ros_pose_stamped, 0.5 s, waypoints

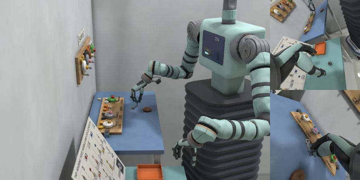R 360 -251 924, 0 1 -100, 100 -9 0, 5, tips 11 31 106, 19 47 105, 5 50 105. L 393 366 934, 0 1 -100, -37 93 1, 61, tips 13 -2 105, 20 -76 106, 6 -76 106. Base. Camera 919 1298 1639, -31 -88 -37, -94 33 -1
right_pose: {position: {x: 0.3596, y: -0.2510, z: 0.9242}, orientation: {x: -0.738, y: -0.675, z: -0.001, w: 0.003}}
right_gripper: {position: 0.0046}
right_thumb: {thumb_x: 0.0108, thumb_y: 0.0314, thumb_z: 0.1060}
right_index: {index_x: 0.0195, index_y: 0.0471, index_z: 0.1048}
right_middle: {middle_x: 0.0055, middle_y: 0.0500, middle_z: 0.1048}
left_pose: {position: {x: 0.3926, y: 0.3660, z: 0.9338}, orientation: {x: 0.190, y: -0.982, z: -0.004, w: 0.001}}
left_gripper: {position: 0.0613}
left_thumb: {thumb_x: 0.0128, thumb_y: -0.0022, thumb_z: 0.1045}
left_index: {index_x: 0.0204, index_y: -0.0764, index_z: 0.1056}
left_middle: {middle_x: 0.0056, middle_y: -0.0759, middle_z: 0.1055}
base: {forward: 0.0000, left: 0.0000, turn_left: 0.000}

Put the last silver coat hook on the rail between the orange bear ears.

right_pose: {position: {x: 0.4384, y: -0.3134, z: 0.9225}, orientation: {x: -0.941, y: -0.338, z: 0.001, w: -0.001}}
right_gripper: {position: 0.0000}
right_thumb: {thumb_x: 0.0107, thumb_y: 0.0381, thumb_z: 0.1044}
right_index: {index_x: 0.0191, index_y: 0.0455, index_z: 0.1043}
right_middle: {middle_x: 0.0055, middle_y: 0.0459, middle_z: 0.1032}
left_pose: {position: {x: 0.3931, y: 0.3665, z: 0.9333}, orientation: {x: 0.190, y: -0.982, z: -0.003, w: 0.001}}
left_gripper: {position: 0.0612}
left_index: {index_x: 0.0204, index_y: -0.0758, index_z: 0.1056}
left_middle: {middle_x: 0.0057, middle_y: -0.0761, middle_z: 0.1055}
